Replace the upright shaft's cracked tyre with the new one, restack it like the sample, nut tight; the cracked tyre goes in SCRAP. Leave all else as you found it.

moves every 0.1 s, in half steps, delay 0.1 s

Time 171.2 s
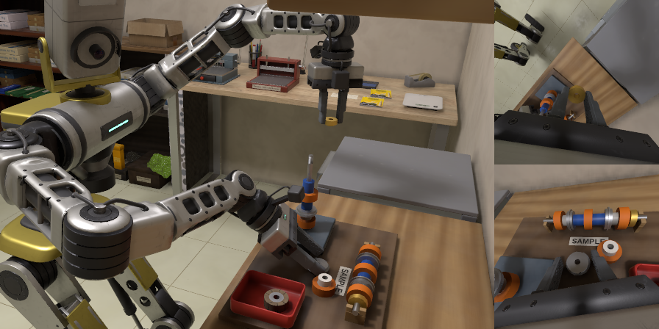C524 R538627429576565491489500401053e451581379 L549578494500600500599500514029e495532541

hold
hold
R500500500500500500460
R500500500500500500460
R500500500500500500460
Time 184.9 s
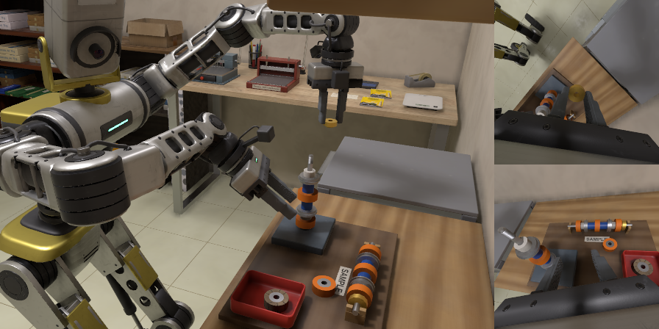C524 R525605436576564492489500401055e449564378 L549578494500600500599500514029e495532541

R531558424e468528470
R534554427
R536548431
R530540444
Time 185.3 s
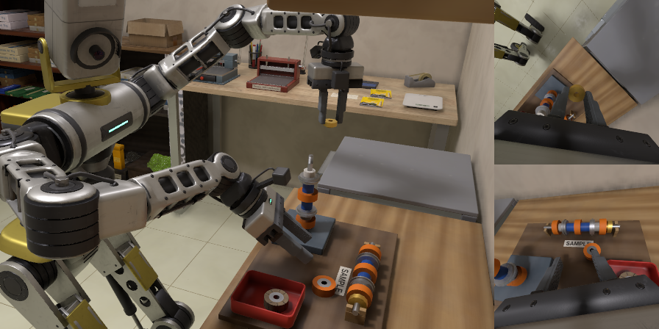C524 R532617420576565492489500401055e443570372 L549578494500600500599500514029e495532541

R520528462
R510514479
hold
hold
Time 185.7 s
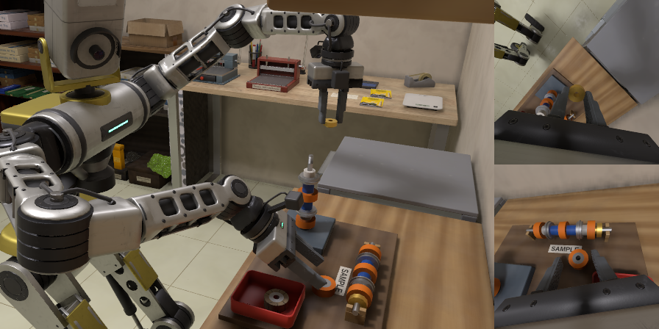C524 R535621415576564492489500401055e441573371 L549578494500600500599500514029e495532541

hold
R500500500
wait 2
R503504500
R508510499
R515516497
R518518500
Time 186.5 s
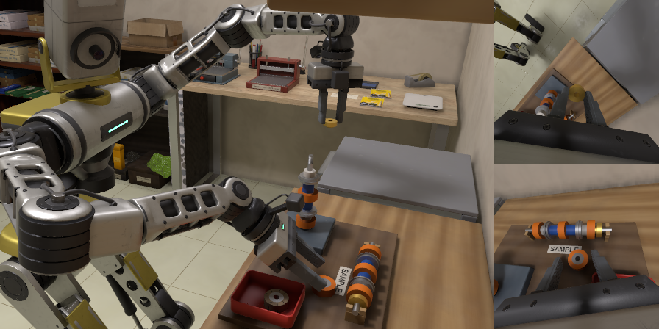C524 R537623414576564491489500401055e443574372 L549578494500600500599500514029e495532541

R513520500
R506520500
R501512498
hold
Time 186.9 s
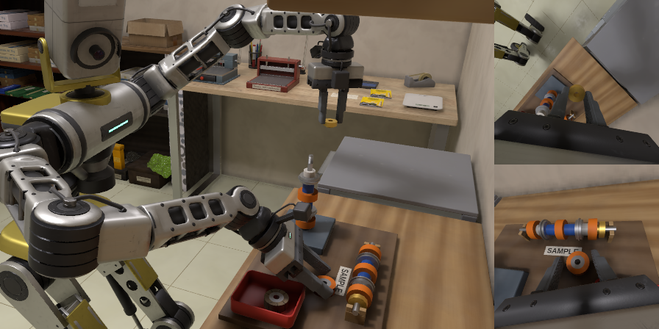C524 R539627414576565491489500401055e444576372 L549578494500600500599500514029e495532541

hold
R500500500500500500460
R500500500500500500460
R500500500500500500460
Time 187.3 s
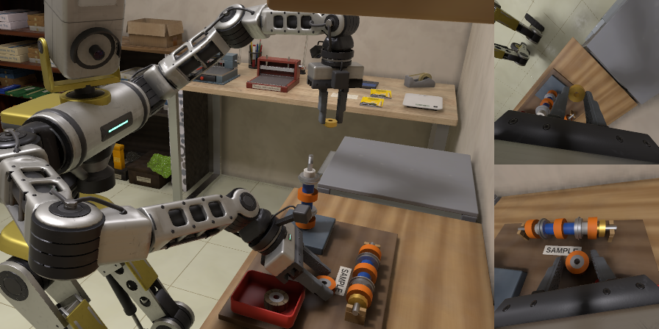C524 R539627414576564491489500401040e444576372 L549578494500600500599500514029e495532541

hold
R500498500
R500484503
R500466506e502476501
R498440514e502460504
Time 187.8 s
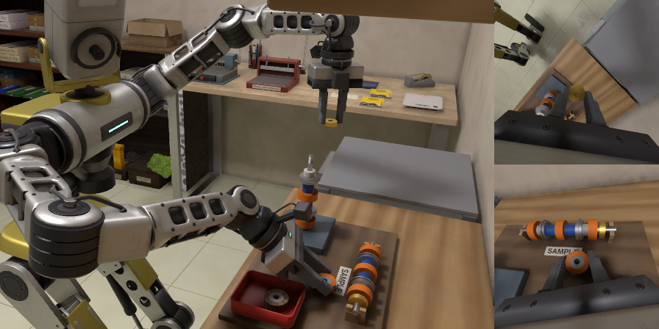C524 R539624415576564492489500401040e444574373 L549577494500600500599500514029e495531541

R498418527
R499406538
R499400544
R496402547
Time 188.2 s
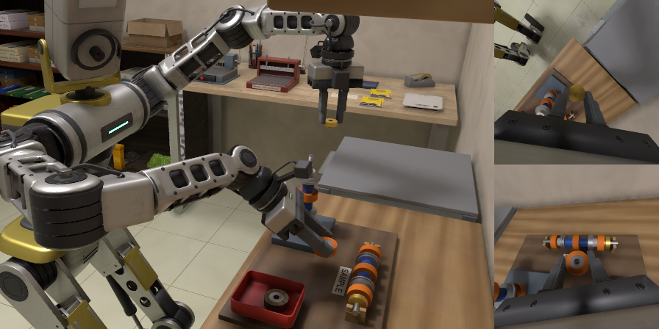C524 R538604422576564492489500401040e446564376 L549577494500600500599500514029e495532541

R496402547e516446527
R497406553e518442534
R497410558
R497420568
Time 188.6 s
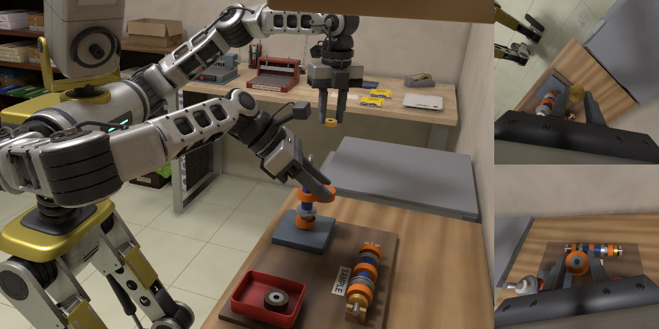C524 R538584434576565491489500401040e450553383 L549578494500600500599500514029e495532541

R496430578
R494454593
R493480597
R496508578
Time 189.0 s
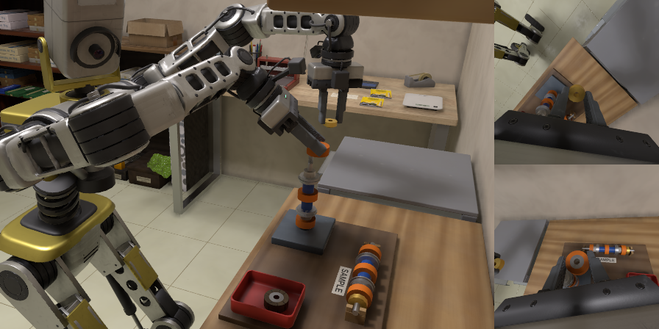C524 R536573453576565491489500401040e457545396 L549578494500600500599500514029e495532541

R498528551
R499532523
R499526507e503504503
R500520500
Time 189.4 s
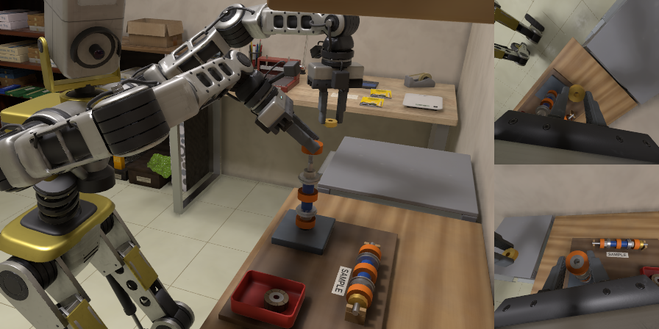C524 R536579460576564491489500401040e460546401 L549578494500600500599500514029e495532541

R500516500
R500510500
hold
hold
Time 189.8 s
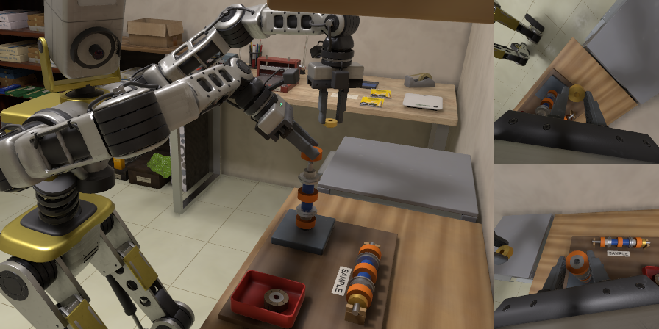C524 R536581460576564491489500401040e461547401 L549578494500600500599500514029e495532541

R497506500500500494500
R494514500499500492500
R497518500
R499522502
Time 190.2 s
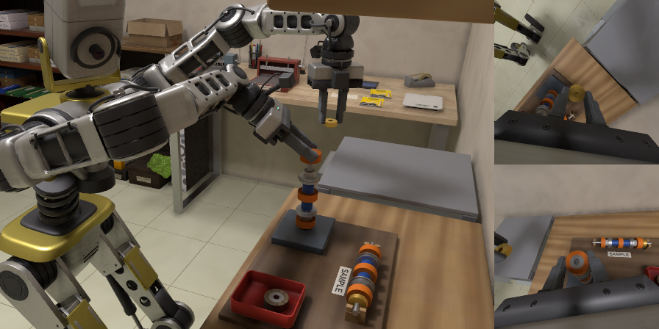C524 R536584460579561491489500401040e461548400 L549578494500600500599500514029e495532541

R499520502500500503500
R500518500500500506500
R500514500500500506500
R502510501
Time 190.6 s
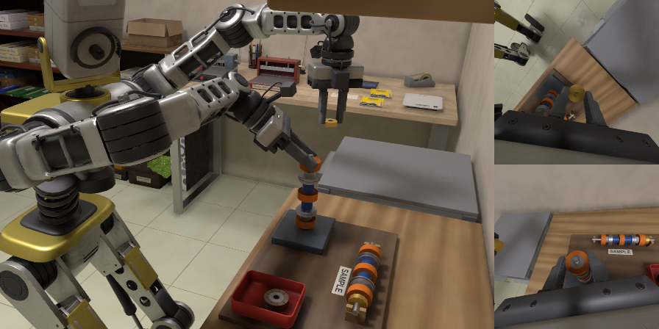C524 R536588460577564491489500401040e462550400 L549578494500600500599500514029e495532541

R500506500500500503500
R500502500
hold
hold
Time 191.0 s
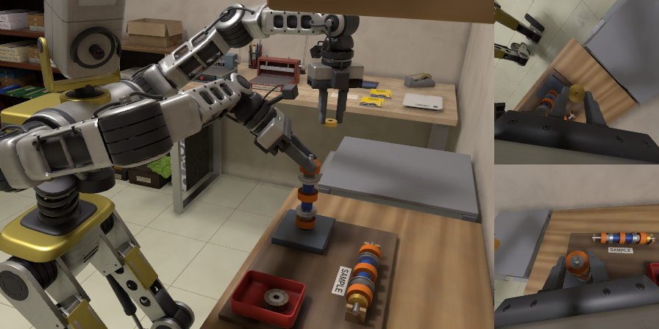C524 R536589460576565491489500401040e462550400 L549578494500600500599500514029e495532541

R500500500500500500514
hold
hold
hold
R494496500
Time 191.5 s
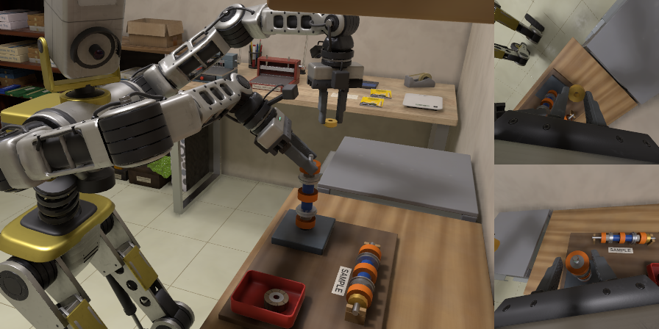C524 R536589460576565491489500401054e462550400 L549578494500600500599500514029e495532541

R483492501
R465490504
R444496507
R445524505
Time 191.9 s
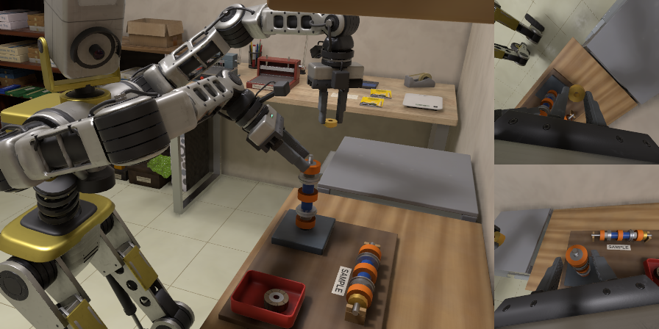C524 R528587461576564491489500401054e460549398 L549578494500600500599500514029e495532541

R470566504e505518494
R492596501e516536500 L498500493
R500602500e520548501 L493498483
R500598500e520552507 L484496463
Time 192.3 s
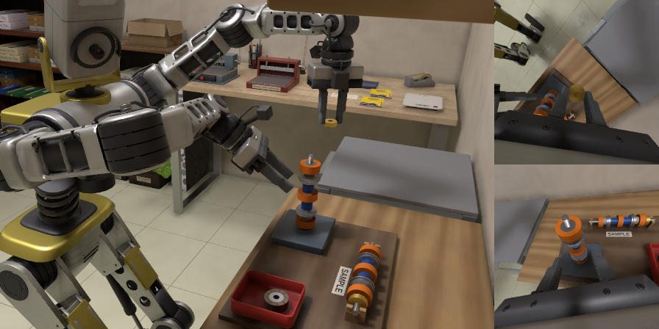C524 R525605461576564491489500401054e463556398 L548577493500600500599500514029e495531540

R503594500e518550507 L476494439
R506576500 L469494423
R510550498 L464492413
R508530499 L461494411
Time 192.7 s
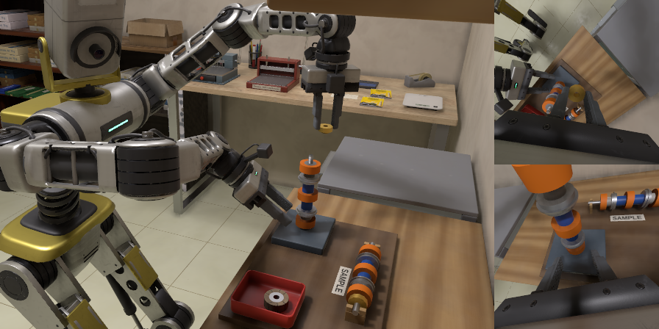C524 R526621461576564491489500401054e466565399 L542576477500600500599500514029e494531530

R503522500 L462498412
R500518500 L467506424
R500514500 L476518445
R498518499 L488524468
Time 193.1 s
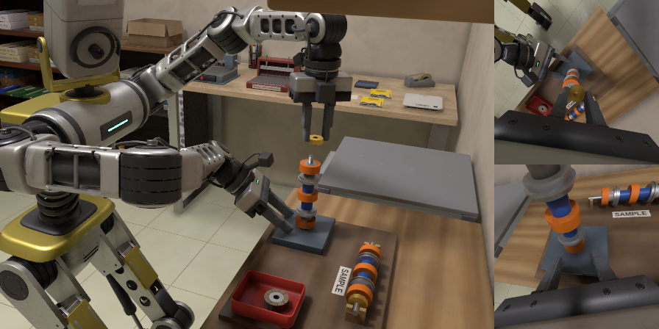C524 R527624461577563491489500401054e466567400 L535577461500600500599500514029e492532518

R498518499 L498524487
L503516497
hold
hold
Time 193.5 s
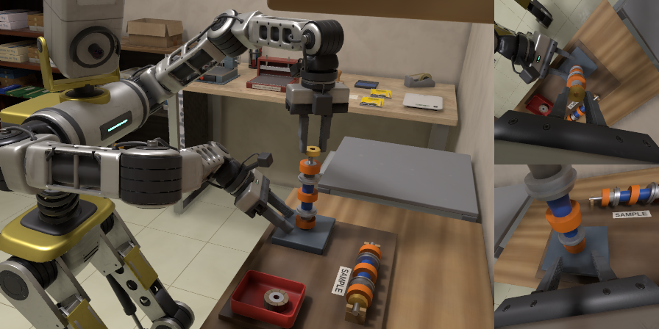C524 R527624461577563491489500401054e466567400 L534581459500600500599500514029e493533518

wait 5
L504500498
hold
L503502500
hold
hold
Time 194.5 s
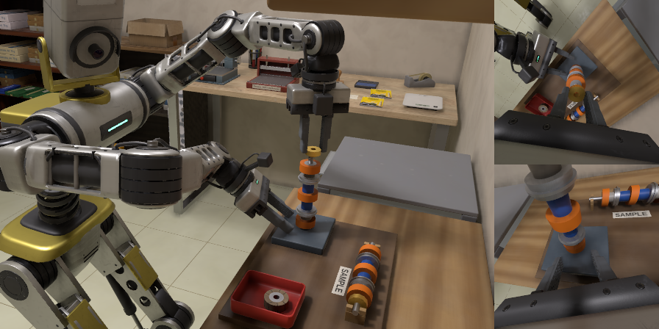C524 R527624461577563491489500401054e466567400 L535581459500600500599500514029e493533517

L499502502
L497506503
L499512504
L500518503
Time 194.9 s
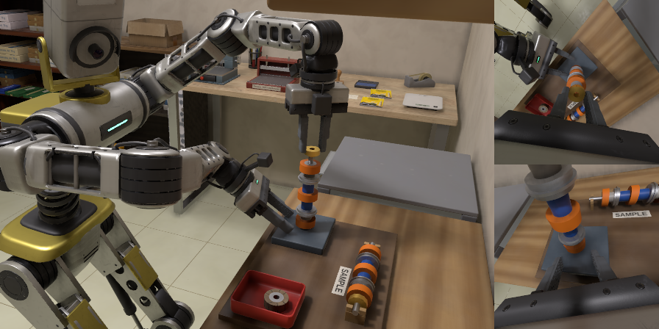C524 R526624461577563491489500401054e466567400 L534581460501600499599499514029e493533519

hold
hold
L502508501
L502500501
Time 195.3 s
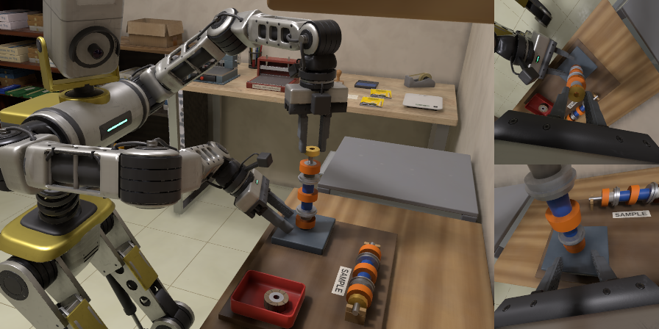C524 R526624461578563491489500401054e466567400 L534582460501600500599500514029e493533519

L502492501
L502496501
L503510500
L503520500
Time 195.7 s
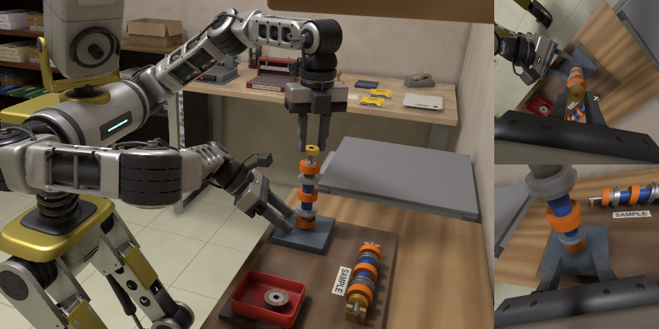C524 R527624461577563491489500401054e466567400 L534581460500600500599500514029e493533519

hold
hold
hold
L503506500
L503510500
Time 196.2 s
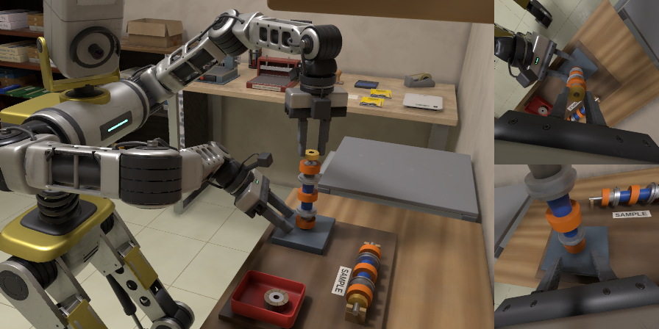C524 R527624461577563491489500401054e466567400 L534583460500600500599500514029e493533519

L502512501
L503512503
L503512503500506500500
L504512501502518501500
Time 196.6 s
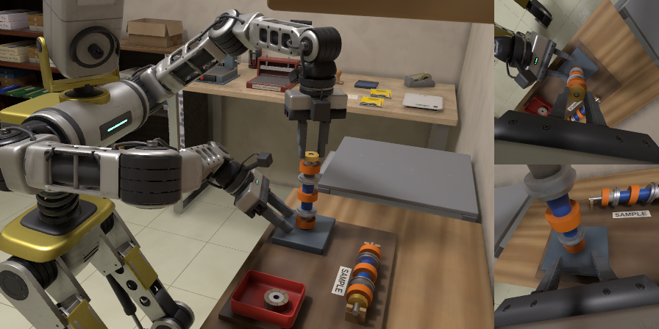C524 R526624461577563491489500401054e466567400 L534584460500600499599500513029e493533520

L504512501502556501500
L503512503503592500500
L503512503503608500500
L503512503503612500500
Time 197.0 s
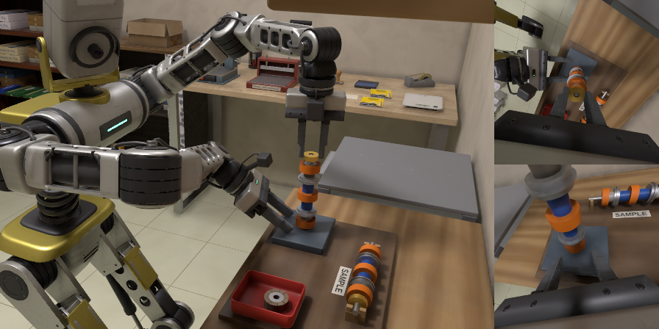C524 R526624461577563491489500401054e466567400 L534584460500600499594499465029e495536521

L503512503502614501500e509512505
L504512501502614501500
L504512501503612500500
L503512503501612498500
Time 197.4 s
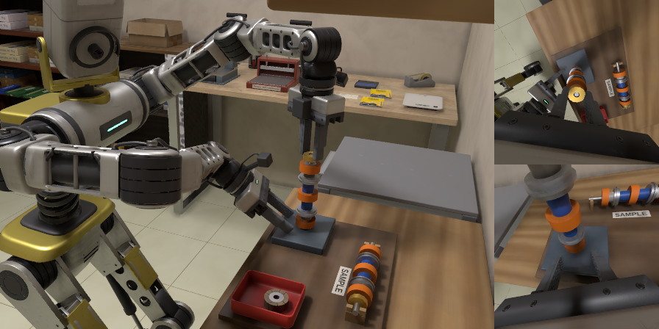C524 R526624461577563491489500401054e466567400 L534584460500600499537499407029e497538522

L503512503503614500500
L503512503502614501500
L503512503502612501500
L503512503503612500500
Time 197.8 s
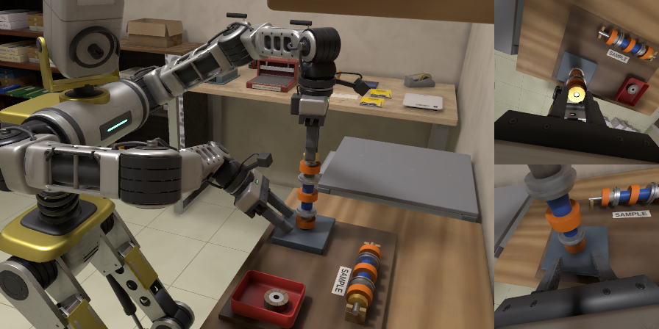C524 R526624461577563491489500401054e466567400 L534584460500600499456499410029e499541523

L503510503503614500500
L503510503503614500500e506510500
L503510503503612500500e506508500
L503510503503612500500e506512500
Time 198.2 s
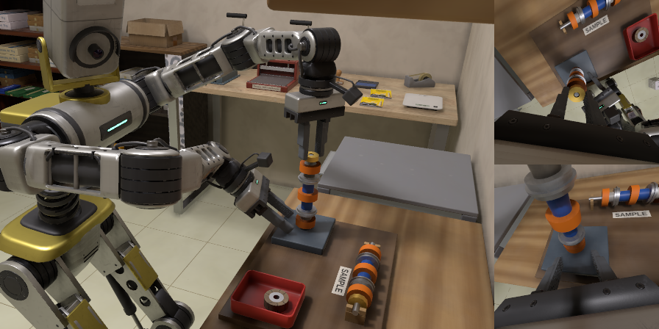C524 R526624461577563491489500401054e466567400 L534584460500600499404500473029e500543523

L503510503503614500500e507514501
L503510503503614500500e506512500
L503510503503612500500
L504510501503612500500
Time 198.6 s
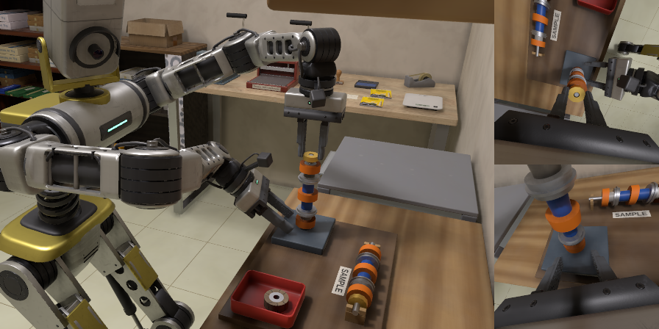C524 R526624461577563491489500401054e466567400 L534584460500600499415501553029e501545523

L504510501502614501500
L503510503502614501500
L503510503503612500500
L503510503503612500500
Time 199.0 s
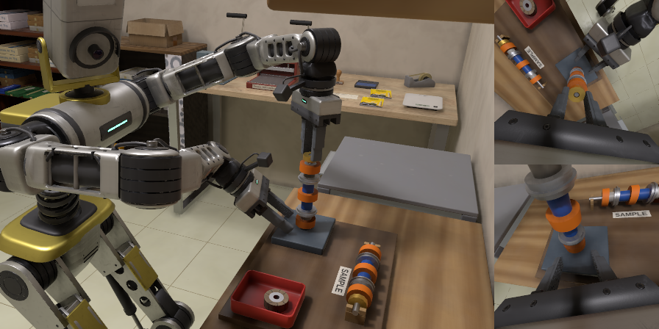C524 R526624461577563491489500401054e466567400 L534584460500600499483501599029e502548523

L504510501503612500500
L504510501503606500500
L504510501503568500500
hold
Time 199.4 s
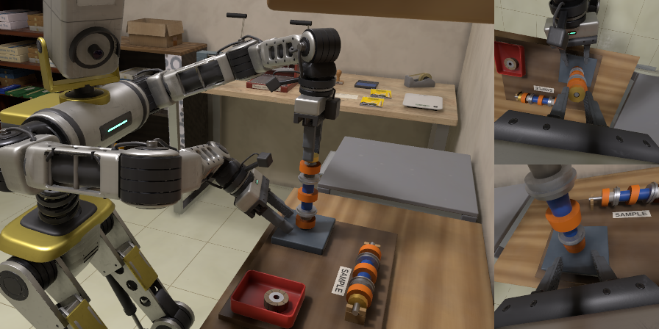C524 R526624461577563491489500401054e466567400 L534584460500600499557500582029e503549522

hold
hold
L503502500500500500500
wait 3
L503506500502494501513
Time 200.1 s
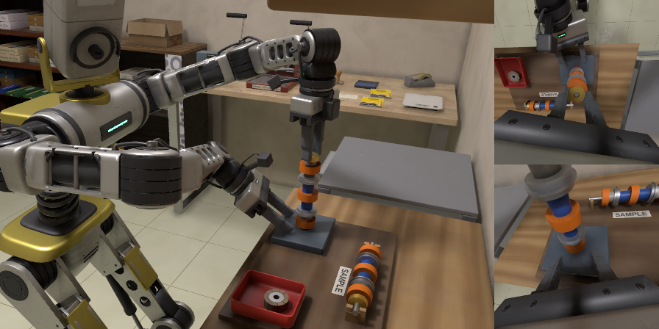C524 R527624461577563491489500401054e466567400 L534584460500600499560500580029e503549523

L504508501502482501500
L503506500500446500500
L502502501500410500500
L500502500500392500500
